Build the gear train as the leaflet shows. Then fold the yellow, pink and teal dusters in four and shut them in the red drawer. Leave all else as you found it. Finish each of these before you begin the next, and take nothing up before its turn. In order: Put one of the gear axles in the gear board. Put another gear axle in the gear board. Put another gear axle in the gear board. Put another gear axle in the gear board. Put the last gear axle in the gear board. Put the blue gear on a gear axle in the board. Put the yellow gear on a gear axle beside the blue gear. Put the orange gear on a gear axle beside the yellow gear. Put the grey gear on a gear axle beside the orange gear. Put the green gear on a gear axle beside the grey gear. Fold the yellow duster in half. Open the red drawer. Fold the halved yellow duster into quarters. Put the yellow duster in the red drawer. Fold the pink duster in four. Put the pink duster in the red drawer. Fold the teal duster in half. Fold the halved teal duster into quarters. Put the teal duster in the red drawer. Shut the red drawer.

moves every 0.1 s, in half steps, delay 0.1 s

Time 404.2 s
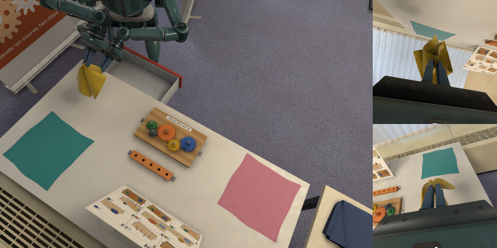C564 R399723422460559429413500549006e354694495 L408746433453532417587500451010e506738496

hold
hold
hold
hold
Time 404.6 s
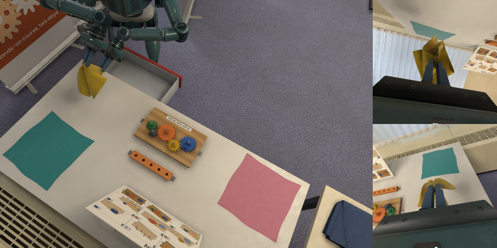C564 R399723422460559429413500549006e354694495 L408746433453532417587500451010e506738496

hold
hold
hold
hold
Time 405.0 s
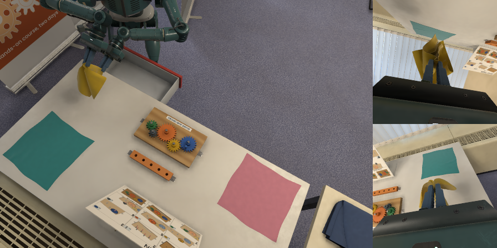C564 R399723422460559429413500549006e354694495 L408746433453532417587500451010e506738496

hold
hold
hold
hold
hold
